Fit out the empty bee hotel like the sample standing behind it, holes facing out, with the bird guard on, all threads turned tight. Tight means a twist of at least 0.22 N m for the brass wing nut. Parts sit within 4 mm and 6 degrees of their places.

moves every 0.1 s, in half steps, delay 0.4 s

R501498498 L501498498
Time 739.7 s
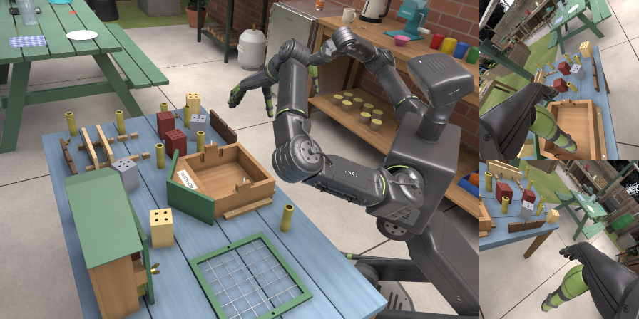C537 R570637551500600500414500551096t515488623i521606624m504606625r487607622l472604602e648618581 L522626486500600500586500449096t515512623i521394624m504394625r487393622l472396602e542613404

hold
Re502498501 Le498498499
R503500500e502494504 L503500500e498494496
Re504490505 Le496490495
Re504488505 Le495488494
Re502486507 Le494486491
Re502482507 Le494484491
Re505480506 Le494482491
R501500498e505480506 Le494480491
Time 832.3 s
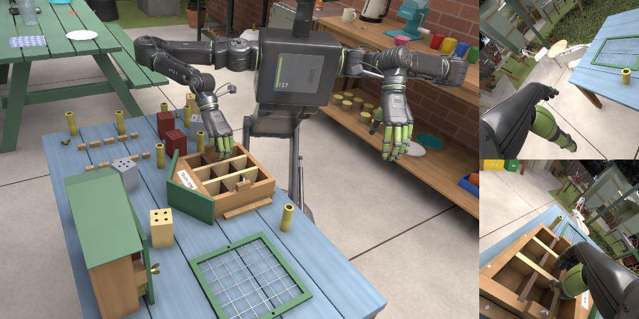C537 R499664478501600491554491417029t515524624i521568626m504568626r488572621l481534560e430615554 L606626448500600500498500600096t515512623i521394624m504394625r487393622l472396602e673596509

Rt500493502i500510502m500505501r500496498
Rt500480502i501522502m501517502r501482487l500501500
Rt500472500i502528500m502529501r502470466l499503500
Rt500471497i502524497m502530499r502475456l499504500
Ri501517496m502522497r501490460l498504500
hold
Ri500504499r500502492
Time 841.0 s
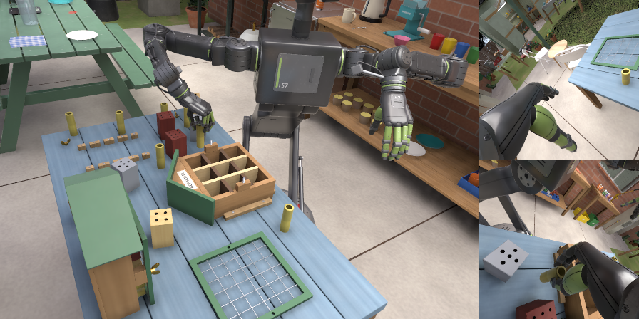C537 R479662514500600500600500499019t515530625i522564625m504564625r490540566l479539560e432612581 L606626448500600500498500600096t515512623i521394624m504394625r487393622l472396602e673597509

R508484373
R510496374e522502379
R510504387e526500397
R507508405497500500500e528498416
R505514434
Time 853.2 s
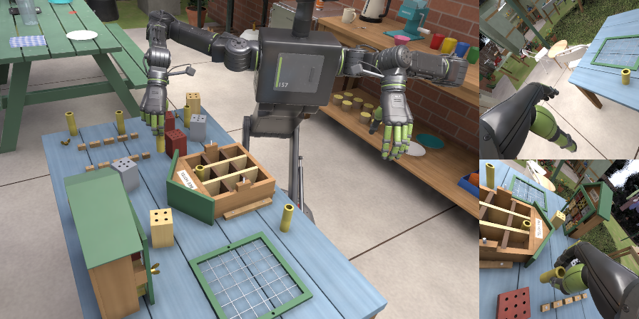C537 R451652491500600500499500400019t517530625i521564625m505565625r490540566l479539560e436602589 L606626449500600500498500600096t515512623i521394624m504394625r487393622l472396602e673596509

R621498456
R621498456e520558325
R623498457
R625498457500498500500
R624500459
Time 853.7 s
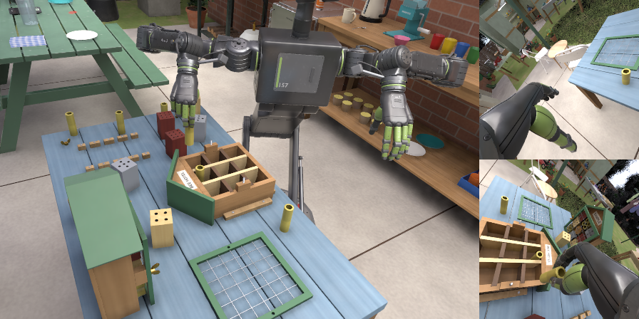C537 R478640481499600500499500400019t517530625i521564625m505565625r490540566l479539560e430610561 L606626448500600500498500600096t515512623i521394624m504394625r487393622l472396602e673596509

R621500459
R613502463e586490397
R597506468e574472426
R573510477e551472453
R546514485e533486473
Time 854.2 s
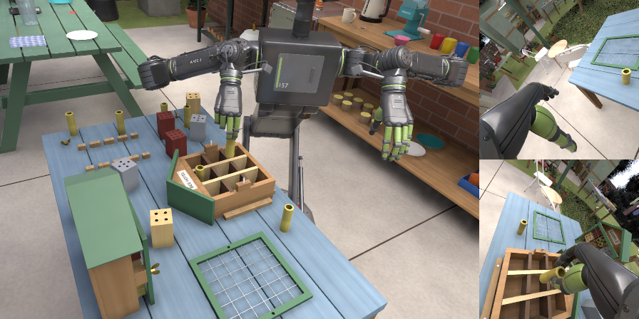C537 R506641470500600500499500400019t517530625i521564625m505565625r490540566l479539560e444622516 L606627448500600500498500600096t515512623i521394624m504394625r487393622l472396602e673596509

R524512491e518498486
R510512497e509504494
R504508501
hold
R500502503
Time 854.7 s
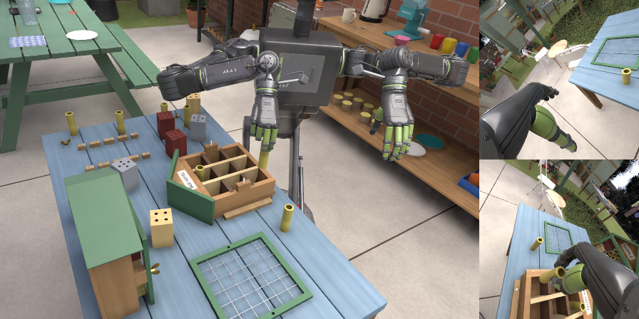C537 R533643460500600500499500400019t517530625i521564625m505565625r490540566l479539560e461618498 L607626448500600500498500600096t515512623i521394624m504394625r487393622l472396602e673596509

hold
R499500502
R499500502
hold
hold
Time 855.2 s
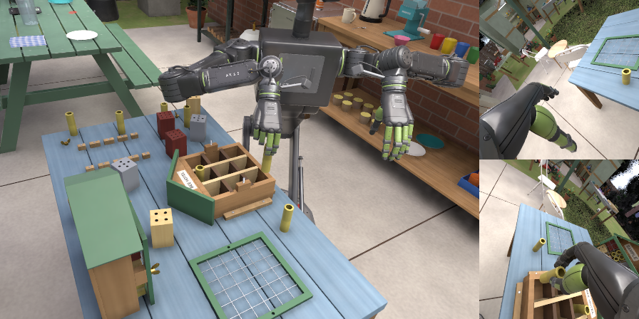C537 R534645459500600500499500400019t517530625i521564625m505565625r490540566l479539560e462619497 L606626448500600500498500600096t515512623i521394624m504394625r487393622l472396602e673596509

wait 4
R498498503
R496498505
hold
hold
hold
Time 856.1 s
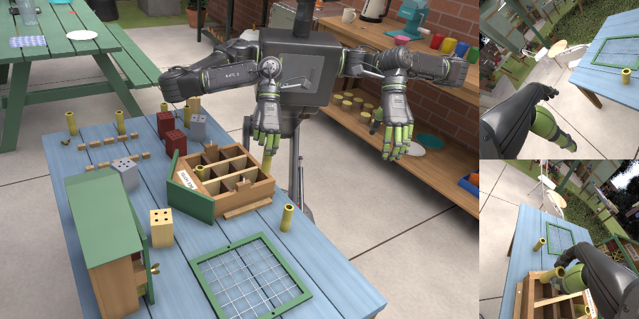C537 R534646459500600500499500400019t517530625i521564625m505565625r490540566l479539560e462619497 L606626448500600500498500600096t515512623i521394624m504394625r487393622l472396602e673596509

R493506510502502501500
R487516518503502502500
R489528514
R495536506502500501500
R500536503
R500528503
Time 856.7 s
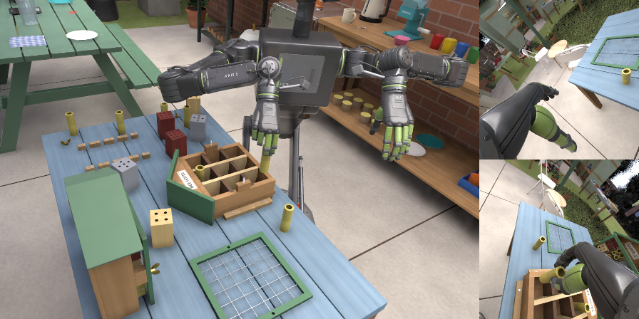C537 R533647461499600501498501400019t517530625i521564625m505565625r490540566l479539560e461619498 L606626448500600500498500600096t515512623i521394624m504394625r487393622l472396602e673596509

R499514502
hold
hold
R504518501
R507538500
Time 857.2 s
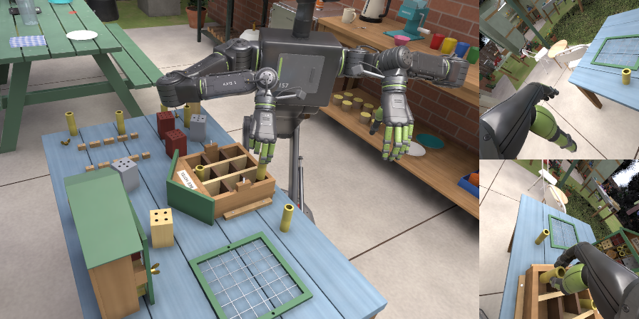C537 R532655462499600502498502400019t517530625i521564625m505565625r490540566l479539560e459624499 L606626448500600500498500600096t515512623i521394624m504394625r487393622l472396602e673596509

R507552500500500497500
R504554501
R502550501
R502540501
R500522503
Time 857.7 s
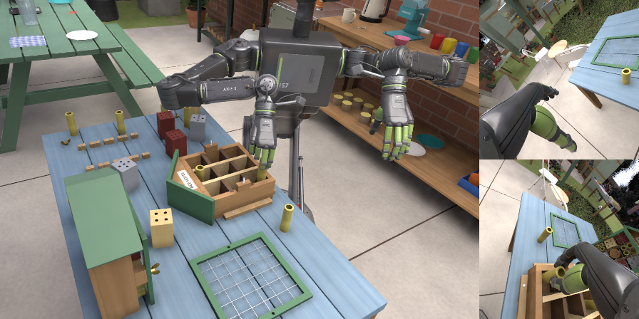C537 R533661462499600502498502400019t517530625i521564625m505565625r490540566l479539560e460626500 L606626448500600500498500600096t515512623i521394624m504394625r487393622l472396602e673596509

R500506503
Rt497504499i500501501m498499501
Rt497506498
Rt498505498m499499500
Rt500502500m501498499
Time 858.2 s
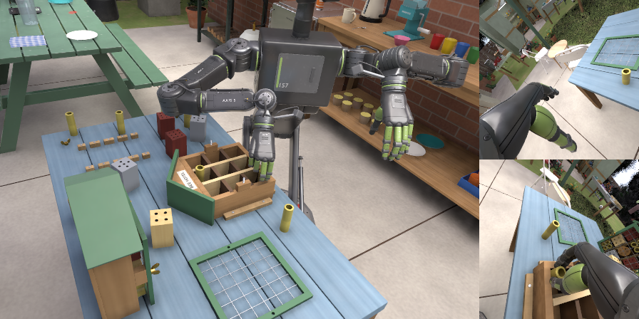C537 R533671462500600501498501400019t516531625i521564625m505565625r490540566l479539560e459632502 L606626448500600500498500600096t515512623i521394624m504394625r487393622l472396602e673596509

Rt502499500i500501499m501500498
Rt502497501i500503500m501502499
Rt502495500i500506500m501504499
Rt501485500i501513500m501511500
Rt501483499i502515500m502510500
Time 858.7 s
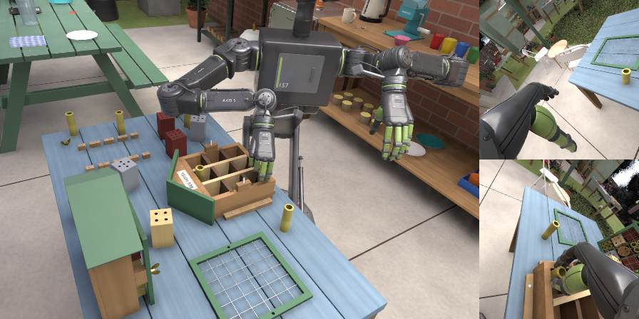C537 R533671462500600501498501400021t515530625i521564626m503567626r490540566l479539560e459632502 L606626448500600500498500600096t515512623i521394624m504394625r487393622l472396602e673596509

Rt500484499i503515500m502505500
Rt500492499i503511500
Rt499502500i502504500
Rt499505500i500494500m501500501
R500502503t500506500i499492500
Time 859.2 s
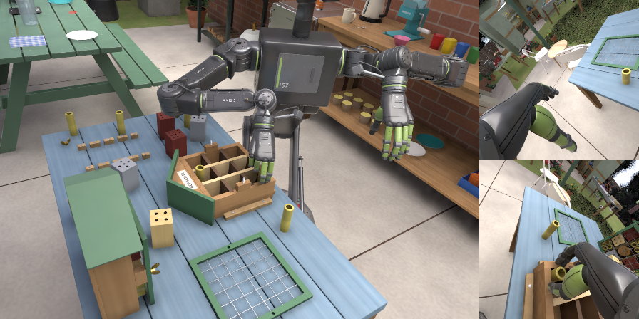C537 R533671462500600501498501400045t516517625i522576625m505577625r490540566l479539560e459632502 L606626448500600500498500600096t515512623i521394624m504394625r487393622l472396602e673596509

Ri499496500m501500501
Rt500507500i499498500m500497500
Rt501520496i499492499m500490498r500500498l500500498
Rt502531491i499485497m499485496r500500497l501500497
Rt502522494i499488498m499490497
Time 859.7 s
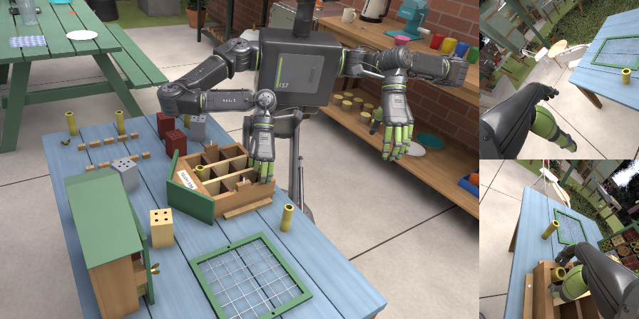C537 R533671462500600501498501400044t515517624i524577625m506576625r490540566l479539560e459632502 L606626448500600500498500600096t515512623i521394624m504394625r487393622l472396602e673596509

Rt500507499m500494500r500500497l501501497
R498496506t499497502i500494500m501498501r500500497
R495472506t498489502i500498500m501502501l500500498e497480498
R484450505t498490502i500499500r500501498l500500498
R442456506500504500500t499495501i500499500m500500501r500501500l500500501
